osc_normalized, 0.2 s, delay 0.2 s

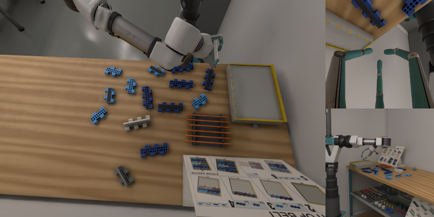R 392 -235 153, 5 71 -71, -89 36 29, 34, tips 0 -29 199, 18 10 200, -18 10 200. Base. Camera 611 -684 682, -27 20 -94, 60 80 0

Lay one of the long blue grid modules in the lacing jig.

[-0.046, -0.172, -0.042, -0.258, 0.036, -0.051, 0.62, 0.000, 0.000, 0.000, 0.000, 0.000, 0.000, 0.000, 0.000, 0.000, 0.000, 0.000, 0.000]
